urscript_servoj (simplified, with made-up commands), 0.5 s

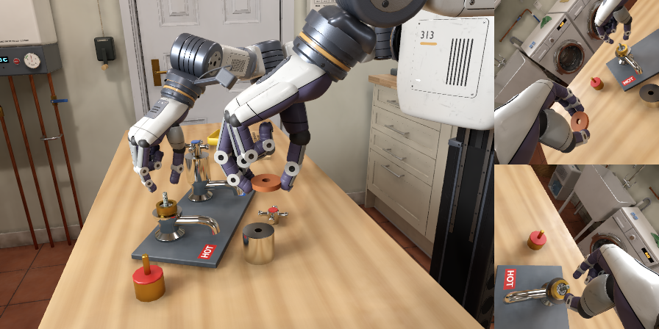R joints 81 16 -71 57 57 -66 28, 757 -76 118, 0 0 -100, 98 22 0, 16, tips 15 25 124, 15 68 125, 6 44 74, -10 40 66, -21 39 60. L joints 106 34 -105 63 113 -55 -15, 716 188 202, 0 0 -100, -77 64 0, 27, tips 15 -24 125, 23 -66 125, 7 -67 126, -10 -43 57, -22 -42 51. Torso joints 693. Base. Camera 930 524 368, -46 -81 -35, -86 51 -4
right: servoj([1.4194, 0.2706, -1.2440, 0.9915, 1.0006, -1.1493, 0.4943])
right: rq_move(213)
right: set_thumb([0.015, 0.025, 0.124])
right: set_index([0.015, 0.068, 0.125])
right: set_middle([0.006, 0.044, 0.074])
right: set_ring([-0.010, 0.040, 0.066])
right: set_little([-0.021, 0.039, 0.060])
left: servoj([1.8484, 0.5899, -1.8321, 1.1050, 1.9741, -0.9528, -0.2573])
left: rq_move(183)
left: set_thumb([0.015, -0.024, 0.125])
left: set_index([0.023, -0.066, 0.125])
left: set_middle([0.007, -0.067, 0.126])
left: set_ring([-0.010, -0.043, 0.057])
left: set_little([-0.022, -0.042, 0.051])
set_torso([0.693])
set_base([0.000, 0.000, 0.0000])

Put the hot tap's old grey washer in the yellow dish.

right: servoj([1.4013, 0.2709, -1.2488, 0.9952, 0.9849, -1.1314, 0.5045])
right: rq_move(226)
right: set_thumb([0.015, 0.029, 0.124])
right: set_index([0.015, 0.065, 0.125])
right: set_ring([-0.010, 0.040, 0.067])
right: set_little([-0.021, 0.039, 0.059])
left: rq_move(224)
left: set_thumb([0.016, -0.033, 0.123])
left: set_index([0.023, -0.063, 0.124])
left: set_middle([0.007, -0.062, 0.125])
set_base([0.000, 0.000, 0.0001])
